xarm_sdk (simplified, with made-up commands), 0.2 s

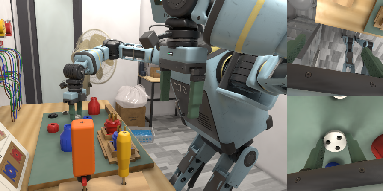R 537 -253 32, 0 0 -100, -64 -77 0, 42. L 360 332 256, -1 0 -100, 0 -100 0, 110. Base. Camera 593 705 383, -37 -90 -25, -93 37 5
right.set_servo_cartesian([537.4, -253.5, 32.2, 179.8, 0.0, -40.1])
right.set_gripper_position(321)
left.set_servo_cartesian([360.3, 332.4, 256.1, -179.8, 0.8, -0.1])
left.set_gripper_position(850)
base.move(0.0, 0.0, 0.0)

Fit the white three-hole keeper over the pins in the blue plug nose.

right.set_servo_cartesian([533.4, -238.3, 60.2, 179.9, 0.0, -38.8])
right.set_gripper_position(246)
left.set_servo_cartesian([360.2, 332.5, 256.2, -179.8, 0.8, -0.1])
